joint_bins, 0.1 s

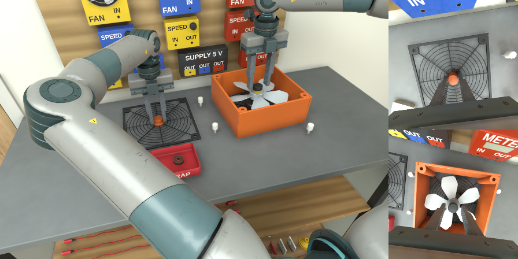R joints 120 9 -109 72 -58 87 -125, 656 -3 107, 0 0 -100, 5 -100 0, 49. L joints 116 41 -116 81 -70 85 -147, 685 336 21, 0 0 -100, -2 -100 0, 31. Torso joints 466. Base. Camera 3 355 546, 74 -15 -66, -24 -97 -5

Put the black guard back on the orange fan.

132 133 130 137 129 129 132 97 130 127 129 126 129 131 127 0 128 128 128 128
